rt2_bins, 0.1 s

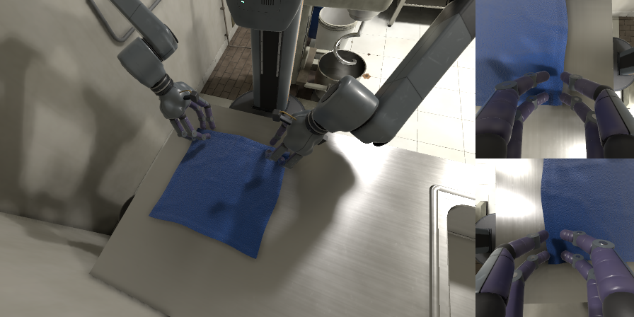R 607 -31 938, 1 42 -91, 100 -1 1, 19, tips 22 -19 176, 22 19 176, -22 21 176, -22 -20 176. L 608 219 938, 0 -42 -91, -100 1 0, 18, tips 22 18 176, 22 -19 176, -22 -21 176, -22 19 176. Camera 926 269 1508, -39 -24 -89, -35 93 -10

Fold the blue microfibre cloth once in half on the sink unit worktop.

0 129 128 128 128 128 128 239 128 129 128 128 127 128 128 128 128 128 129 128 129 128 128 128 128 128 240 128 127 128 128 129 128 128 129 128 128 127 128
